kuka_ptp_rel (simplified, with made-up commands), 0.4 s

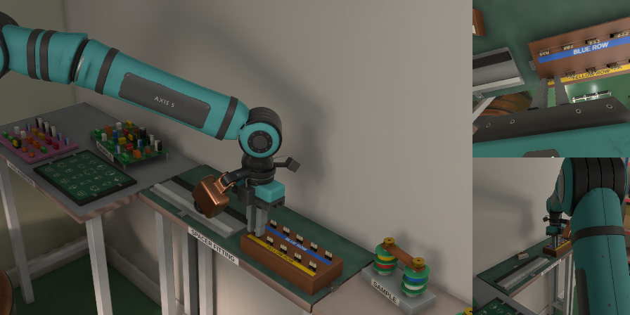R joints -1 30 82 -1 69 133, 921 8 61, -1 -2 -100, 75 -67 0, 14. Base. Camera 959 -1019 764, -7 88 -46, 100 8 1

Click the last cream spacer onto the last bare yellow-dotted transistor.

PTP_REL {A1 0.01, A2 0.19, A3 -0.29, A4 0.06, A5 0.50, A6 -0.02}
GRIP(28.9)
